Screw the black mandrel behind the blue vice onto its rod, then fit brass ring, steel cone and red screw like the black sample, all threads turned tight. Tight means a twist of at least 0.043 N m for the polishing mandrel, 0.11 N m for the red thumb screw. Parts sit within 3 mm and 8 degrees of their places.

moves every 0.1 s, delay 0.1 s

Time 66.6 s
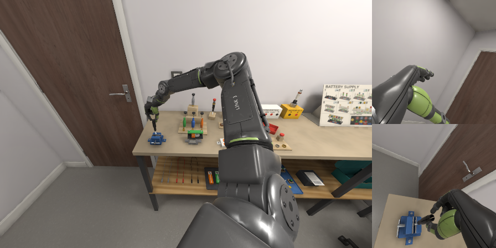C535 R454594398499600501412499548009t510531624i521563625m506545570r491542562l478540557e534520346 L381513233474516595590541517096t515512623i521394624m504394625r487393622l472396602e401571140 E447535

Rt493507500i507494500
Rt502510499i500490498
Rt510514498i494486496
Rt513516496i493484494
Rt515511498i495489496
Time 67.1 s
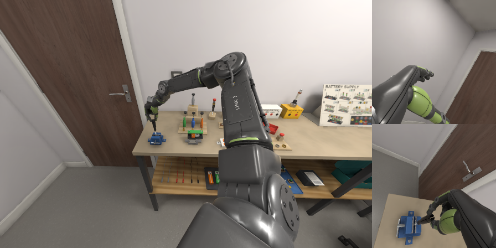C535 R454594398499600501412499548000t506538624i525555624m506545570r491542562l478540557e534520346 L381513233474516595590541517096t515512623i521394624m504394625r487393622l472396602e401571140 E447535

hold
Rt514513496i496488495
Rt513515495i496487494
Rt512516494i496486493
Rt511518493i496485493
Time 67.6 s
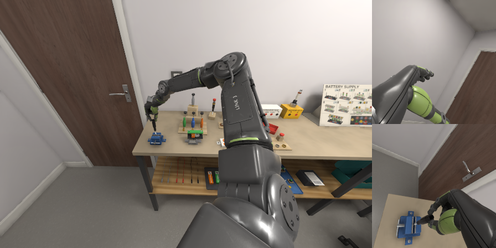C535 R454594399499600501412499548001t511535625i523558625m506545570r491542562l478540557e534520346 L381513233474516595590541517096t515512623i521394624m504394625r487393622l472396602e401571140 E447535

Rt510519492
Ri498483493
hold
Rt503499500i498502500
Rt502496500i498505500
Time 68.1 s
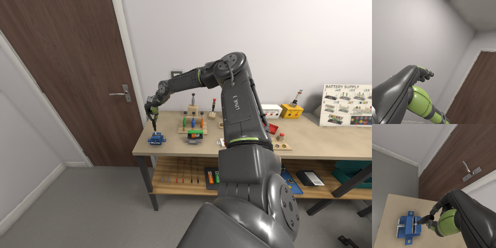C535 R454594399499600501412499548004t516533625i517560625m506545570r491542562l478540557e534520346 L381513233474516595590541517096t515512623i521394624m504394625r487393622l472396602e401571140 E447535

Rt501496499
Rt496498499i503503499
Rt491501500i509499500
Rt488505500i512496500
Rt490506500i510494500
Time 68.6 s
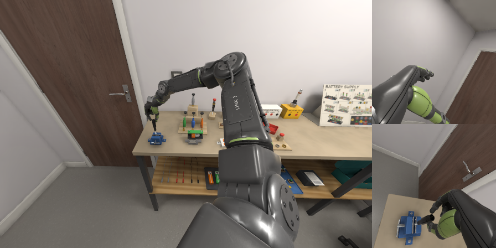C535 R454594398499600501412499548007t508532624i525562625m506545570r491542562l478540557e534520346 L381513233474516595590541517096t515512623i521394624m504394625r487393622l472396602e401571140 E447535

Rt497508499i502492499
Rt507512499i496488497
Rt512516497i492484494
Rt515511498i494489496
hold
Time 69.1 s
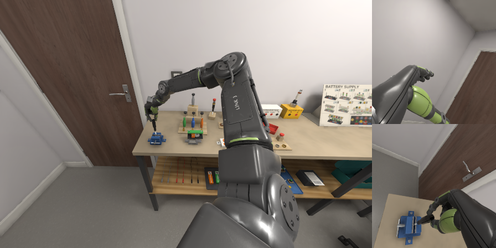C535 R454594398499600501412499548000t506538624i524556625m506545570r491542562l478540557e534520346 L381513233474516595590541517096t515512623i521394624m504394625r487393622l472396602e401571140 E447535

Rt514512496
Rt513514495i497487494
Rt512516494i496486493
Rt512517493i496485492
Rt510518493
